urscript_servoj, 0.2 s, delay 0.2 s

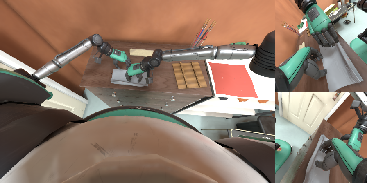R joints 82 24 -113 100 86 -30 -17, 352 74 213, 0 -1 -100, 0 100 -1, 40, tips 15 20 124, 21 74 126, 4 74 125, -12 75 122, -28 77 110. L joints 33 48 -45 94 86 -65 -58, 436 167 210, -1 -1 -100, -15 99 -1, 40, tips 15 -19 124, 21 -74 125, 4 -74 125, -13 -75 122, -28 -77 109. Torso joints 356. Base. Head 9 66. Camera 72 9 721, 38 6 -92, 15 -99 0
servoj([1.4283, 0.4186, -1.9714, 1.7398, 1.5018, -0.5195, -0.2905]) # right
rq_move(150) # right
set_thumb([0.015, 0.020, 0.124]) # right
set_index([0.021, 0.074, 0.126]) # right
set_middle([0.004, 0.074, 0.125]) # right
set_ring([-0.012, 0.075, 0.122]) # right
set_little([-0.028, 0.077, 0.110]) # right
servoj([0.5686, 0.8349, -0.7908, 1.6321, 1.4947, -1.1261, -1.0108]) # left
rq_move(149) # left
set_thumb([0.015, -0.019, 0.124]) # left
set_index([0.021, -0.074, 0.125]) # left
set_middle([0.004, -0.074, 0.125]) # left
set_ring([-0.013, -0.075, 0.122]) # left
set_little([-0.028, -0.077, 0.109]) # left
set_torso([0.356])
set_base([0.000, 0.000, 0.0000])
set_head([0.1503, 1.1483])

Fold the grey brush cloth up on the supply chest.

servoj([1.3929, 0.2960, -1.9547, 1.6142, 1.5824, -0.5344, -0.4029]) # right
set_little([-0.028, 0.076, 0.110]) # right
servoj([0.6048, 0.7407, -0.8398, 1.5932, 1.4426, -1.1390, -1.0195]) # left
set_index([0.021, -0.075, 0.125]) # left
set_head([0.1475, 1.1474])
